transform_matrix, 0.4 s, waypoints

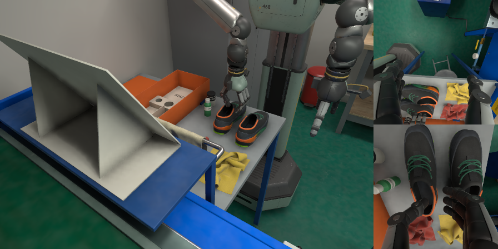R 466 -17 120, 0 0 -100, 0 100 0, 28, tips 0 -23 144, 23 23 146, 0 23 146, -23 23 146. L 521 314 215, 0 -1 -100, 100 1 0, 126, tips 0 76 145, 23 -74 147, 0 -74 147, -23 -74 147. Base. Camera 1274 372 711, -62 -49 -61, -59 80 -5
right matrix: -1.000 0.001 0.003 0.466 0.001 1.000 -0.002 -0.017 -0.003 -0.002 -1.000 0.120; gripper: 0.028; thumb: 0.000 -0.023 0.144; index: 0.023 0.023 0.146; middle: 0.000 0.023 0.146; ring: -0.023 0.023 0.146
left matrix: -0.007 1.000 -0.001 0.521 1.000 0.007 -0.011 0.314 -0.011 -0.001 -1.000 0.215; gripper: 0.126; thumb: 0.000 0.076 0.145; index: 0.023 -0.074 0.147; middle: 0.000 -0.074 0.147; ring: -0.023 -0.074 0.147
base: 0.000 0.000 0.000

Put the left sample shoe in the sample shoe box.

right matrix: -1.000 0.002 0.005 0.469 0.002 1.000 -0.002 -0.016 -0.005 -0.002 -1.000 0.108; gripper: 0.027; thumb: 0.000 -0.024 0.145; index: 0.023 0.022 0.146; middle: 0.000 0.022 0.146; ring: -0.023 0.022 0.146
left matrix: -0.007 1.000 -0.002 0.521 1.000 0.007 -0.011 0.314 -0.011 -0.002 -1.000 0.215
